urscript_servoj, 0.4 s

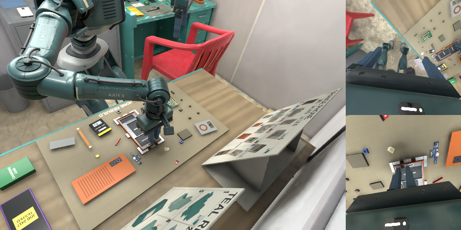R joints 68 72 -76 97 83 -84 58, 437 -409 37, -1 1 -100, -55 -83 -1, 13. L joints 111 6 -86 83 -70 98 -101, 414 -48 273, 0 0 -100, 0 -100 0, 110. Torso joints 405. Base. Camera 543 -834 614, -9 69 -72, 96 25 12
servoj([1.1842, 1.2515, -1.3286, 1.6854, 1.4510, -1.4594, 1.0130]) # right
rq_move(225) # right
servoj([1.9377, 0.0986, -1.5081, 1.4419, -1.2186, 1.7097, -1.7604]) # left
rq_move(0) # left
set_torso([0.405])
set_base([0.000, 0.000, 0.0000])

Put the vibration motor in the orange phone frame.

servoj([1.1593, 1.3921, -1.3163, 1.7731, 1.4831, -1.4362, 0.5992]) # right
rq_move(209) # right
